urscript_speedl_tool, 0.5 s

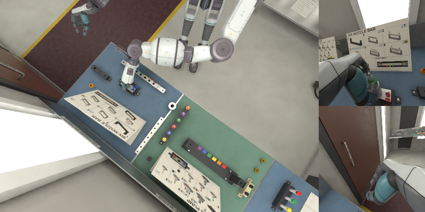R -486 911 634, -27 77 -58, -91 1 42, 13, tips 22 35 153, 23 81 155, 9 54 92. L -227 1030 351, -27 96 -2, 10 4 99, 13, tips 24 -34 133, 26 -80 136, 9 -56 79. Base. Camera 2014, -1 98 18, 100 1 0

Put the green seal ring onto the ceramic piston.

speedl(in_tool([0.000, 0.000, 0.000, 0.00, 0.00, 0.00]), a=5) # right
rq_move(227) # right
set_thumb([0.000, 0.000, 0.000]) # right
set_index([0.000, 0.000, 0.000]) # right
set_middle([0.000, 0.000, 0.000]) # right
speedl(in_tool([-0.005, 0.001, 0.019, 0.00, 0.00, 0.00]), a=5) # left
rq_move(217) # left
set_thumb([0.000, 0.013, 0.004]) # left
set_index([-0.003, -0.020, 0.004]) # left
set_middle([0.000, 0.002, 0.008]) # left
set_base([0.000, 0.000, 0.000])
